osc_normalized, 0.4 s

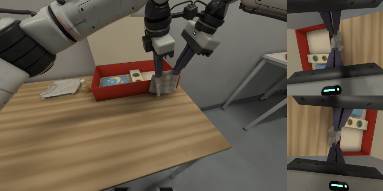R 533 -142 960, 18 25 -95, 96 18 23, 3. L 517 -64 959, 27 -14 -95, -94 -27 -23, 3. Base. Head 0 43. Camera 153 0 1168, 73 0 -68, 0 -100 0

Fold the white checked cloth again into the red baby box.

[0.305, 0.052, -0.095, 0.005, -0.052, 0.009, 1.00, 0.301, 0.052, -0.097, 0.015, -0.048, 0.036, 1.00, 0.000, 0.000, 0.000, 0.000, 0.000]
